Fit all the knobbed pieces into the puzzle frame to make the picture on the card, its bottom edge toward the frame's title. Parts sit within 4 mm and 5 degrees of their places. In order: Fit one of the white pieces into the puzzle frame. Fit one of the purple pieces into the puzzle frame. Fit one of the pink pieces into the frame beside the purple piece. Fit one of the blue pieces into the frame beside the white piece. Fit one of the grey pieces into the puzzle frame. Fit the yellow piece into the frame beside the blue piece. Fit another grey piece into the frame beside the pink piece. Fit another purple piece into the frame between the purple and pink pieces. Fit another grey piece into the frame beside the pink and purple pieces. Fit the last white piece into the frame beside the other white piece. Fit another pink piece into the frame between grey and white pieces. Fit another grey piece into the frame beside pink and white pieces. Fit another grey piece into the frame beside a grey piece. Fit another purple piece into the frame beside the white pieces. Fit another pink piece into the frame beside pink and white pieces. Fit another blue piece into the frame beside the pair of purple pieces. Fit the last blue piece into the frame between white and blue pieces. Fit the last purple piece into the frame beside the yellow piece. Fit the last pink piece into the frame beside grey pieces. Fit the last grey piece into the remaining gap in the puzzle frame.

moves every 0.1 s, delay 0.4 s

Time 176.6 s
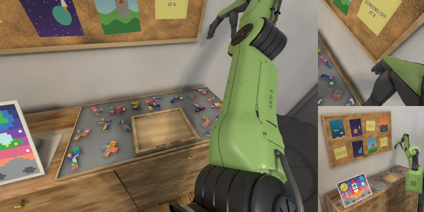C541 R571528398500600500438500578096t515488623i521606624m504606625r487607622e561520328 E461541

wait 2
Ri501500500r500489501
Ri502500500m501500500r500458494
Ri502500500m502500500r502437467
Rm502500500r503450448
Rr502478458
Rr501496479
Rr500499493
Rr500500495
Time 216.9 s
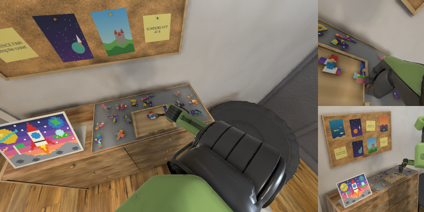C552 R519663353504600502511497599005t515538625i524556626m506558625r490540562e576621284 E460552

R500501499500501501500
R500502500500502501500
R499503500
R499504500
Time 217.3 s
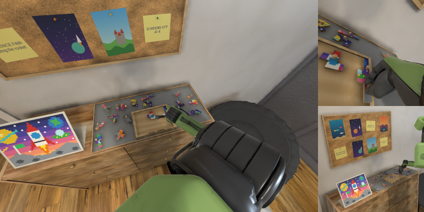C552 R519667353502600501510499599005t515538625i524556626m506558625r490540562e575622283 E460552

R500504501500500500500
R501503501
R500503501
R500503501
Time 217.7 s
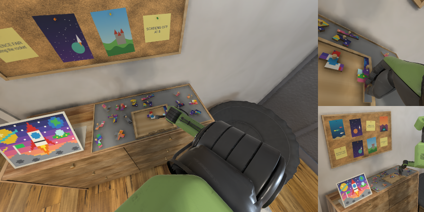C552 R519668353501600500512500599005t515538625i524556626m506558625r490540562e574622282 E460552

hold
R500500500500500500500
hold
hold
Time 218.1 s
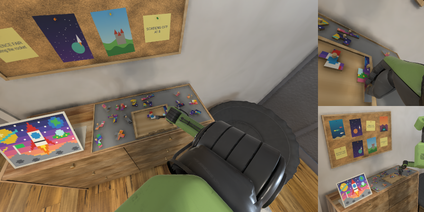C552 R519670353501600500512500599005t515538625i524556626m506558625r490540562e574622282 E460552

R500500500500501500500
Rt499502499
R500501501t500501500i500499500m500499500
Rt500499500i500501500m500501500
Rt500498500i500503500m500503500
Rt500497500i500504500m500504500
Rt500497500i500504500m500504500
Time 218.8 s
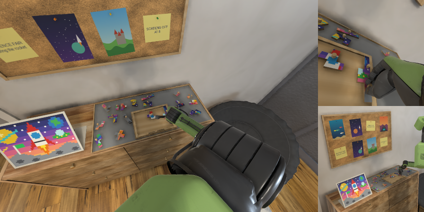C552 R519670353501600500513500599005t515537625i524556625m506558625r490540562e574622282 E460552

Rt500497500m500501500
Rt500497500m500499500
hold
Rt501498500
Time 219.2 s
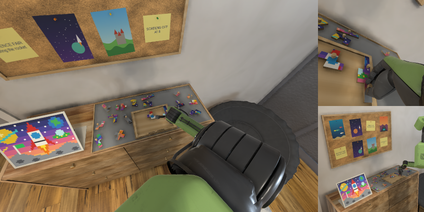C552 R519670354501600500513500599009t514535625i524559625m506560625r490540562e574622282 E460552

R500497500
R499487499501500499500
R498478502502500499500t500497500i500502500m500502500r500500501
R492483517502501499500t500498500m500503500r500500502
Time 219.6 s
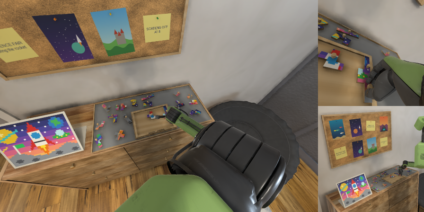C552 R519670354501600500513500599014t514532625i524561626m506561625r490540562e574622282 E460552

R484494535t500499500r500500503
R478500548500501500500
R476500555r500500502
R476500557500500501500
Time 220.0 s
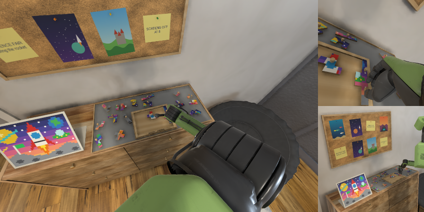C552 R518664355502600502513497599017t515530625i524562625m506561625r490540563e574621284 E460552

R477499555500499501500
R482498546499499501500
R487497535
R494498519
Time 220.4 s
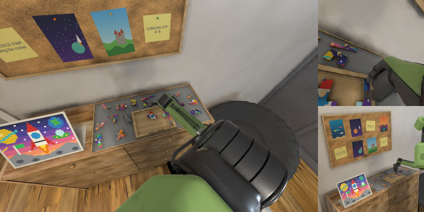C552 R509664375502600502514498599019t515530625i524563626m506563625r490540566e559625294 E460552

hold
hold
hold
hold
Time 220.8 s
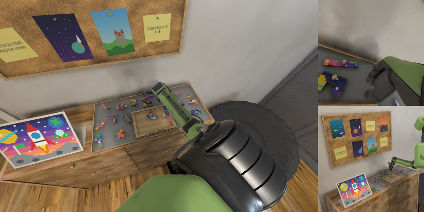C552 R502663393501600500513500599018t515530625i524563626m506563625r490540566e542622307 E460552

hold
B500500505
B500500519
R499499500500499500500 B500500536
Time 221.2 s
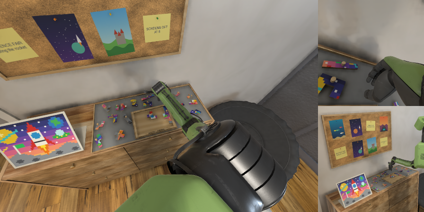C552 R502663394501600501513499599018t515530625i524563626m506563625r490540566e541622309 E460552

B500500545
R497500500 B500500540
B500500524
R502500499
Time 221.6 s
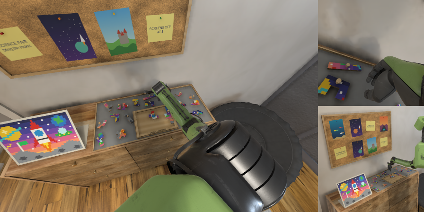C552 R501663394501600501513499599018t515530625i524563626m506563625r490540566e542622308 E460552

hold
R502500500
hold
R498500500500500500500
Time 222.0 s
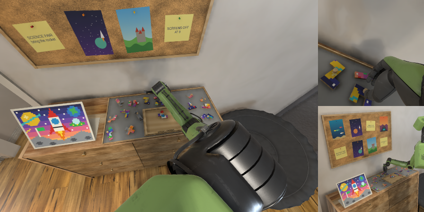C552 R502663394501600501513499599018t515530625i524563626m506563625r490540566e542622308 E460552

hold
hold
R501501500
R501506500
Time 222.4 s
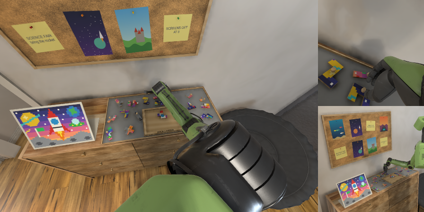C552 R502663394501600501513499599018t515530625i524563626m506563625r490540566e541622308 E460552

R500512500499500501500
R500515500
R500513500t500503500i500498500m500497500
R500510500t500504499m500499500r500500499
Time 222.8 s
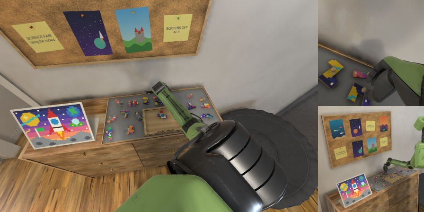C552 R502664394501600501513499599018t515530625i524563626m506563625r490540566e541622308 E460552

R500507500500500501500t500502500i500498500m500498500r501500500
Rt500501500r500500501
Rr500500501
hold
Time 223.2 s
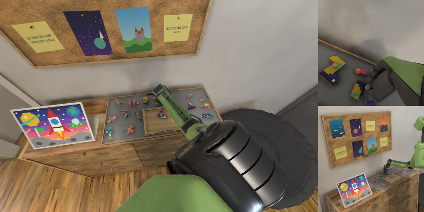C552 R502669394500600500513500599016t515531625i524562626m506562625r490540566e540623307 E460552

Rt500505500i500494500m500496500
R500500500
Rt500505500i500494500m500495500
Rt500500499i500499499m500495500
R500500500t500502499i499498499m500500499
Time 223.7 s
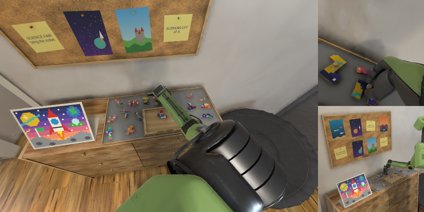C552 R502671394499600500513500599013t515533625i524561626m506561625r490540567e540623307 E460552

Rt500505498i499497499m500500499r500500498
Rr500500497
Ri500498500
Rt501504500r500500498
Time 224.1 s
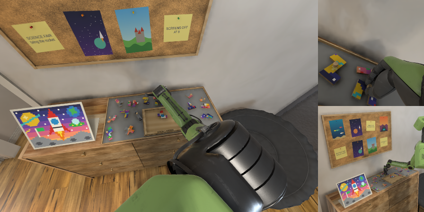C552 R502671394499600500513500599005t515536625i524556626m506556626r490540567e540623307 E460552

hold
hold
R500495500
R500489500500500499500
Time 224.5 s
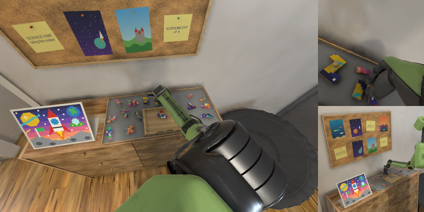C552 R502671394499600500513500599005t515537624i524555626m506557625r490540564e540623307 E460552

R500478500501500498500
R498471497
R493480486501497499500
R489493473501493500500
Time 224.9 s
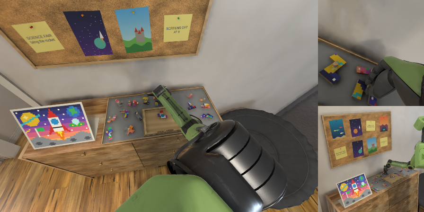C552 R502670394499600500513500599005t515537625i524556626m506558625r490540563e540623307 E460552

R486500463500491501500
R484501460500490501500
R486500464500491501500
R490502472500494502500
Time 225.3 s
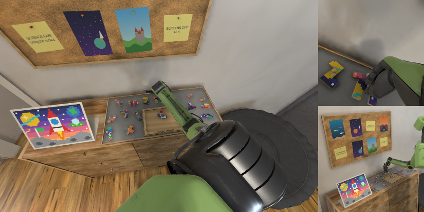C552 R501661392501600502511498599005t515537625i524556626m506558625r490540563e542623307 E460552

R494513485499497502500
R497522495
R499517500498500501500
hold
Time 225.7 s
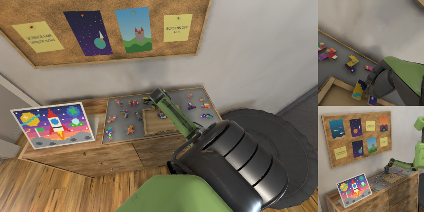C552 R495660376500600503498497600005t515537625i524556626m506558625r490540563e546628297 E460552

hold
hold
hold
hold
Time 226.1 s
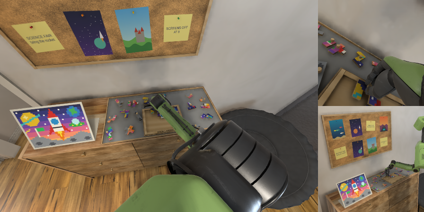C552 R494666372498600501495499600005t515537625i524556626m506558625r490540563e546629293 E460552

R499501500
R498502500499500499500
R499503500
R500504500
R501504500500500500500
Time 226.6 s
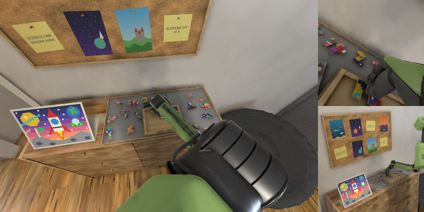C552 R494667372498600501495499600005t515537625i524556626m506558625r490540563e546629293 E460552

R501504500
R501503500500501500500
R501503500t501503499i499497499
hold
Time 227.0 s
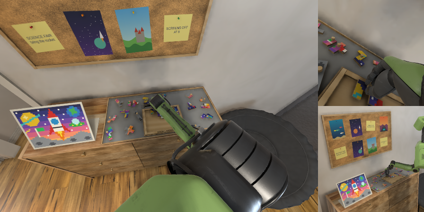C552 R493668372498600500495500600005t515537625i524556626m506558625r490540563e545630293 E460552

R500500500500500500500
hold
hold
Rt501502500i500499500
